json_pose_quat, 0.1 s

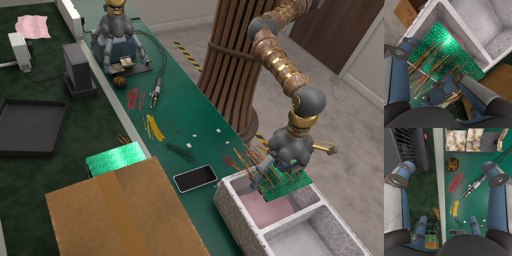R 557 -478 231, 0 0 -100, 0 100 0, 195, tips 0 -110 179, 109 0 179, 0 109 179, -109 0 179. L 918 224 224, 12 10 -99, 75 64 16, 0, tips 0 -34 116, 100 0 181, 0 5 143, -99 0 181. Camera 1501 -29 962, -67 -6 -74, -25 96 14
{"right": {"position": [0.557, -0.478, 0.231], "rotation": [0.001, 0.000, -1.000, -0.001], "gripper": 0.195, "thumb": [0.000, -0.110, 0.179], "index": [0.109, 0.000, 0.179], "middle": [0.000, 0.109, 0.179], "ring": [-0.109, 0.000, 0.179]}, "left": {"position": [0.918, 0.224, 0.224], "rotation": [0.032, 0.419, 0.905, 0.072], "gripper": 0.000, "thumb": [0.000, -0.034, 0.116], "index": [0.100, 0.000, 0.181], "middle": [0.000, 0.005, 0.143], "ring": [-0.099, 0.000, 0.181]}}

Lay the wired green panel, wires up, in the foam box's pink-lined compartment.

{"right": {"rotation": [0.000, 0.000, -1.000, 0.000]}, "left": {"position": [0.922, 0.225, 0.192], "rotation": [0.032, 0.418, 0.905, 0.073], "thumb": [0.000, -0.034, 0.120], "index": [0.083, 0.000, 0.184], "middle": [0.000, 0.013, 0.132], "ring": [-0.084, 0.000, 0.184]}}
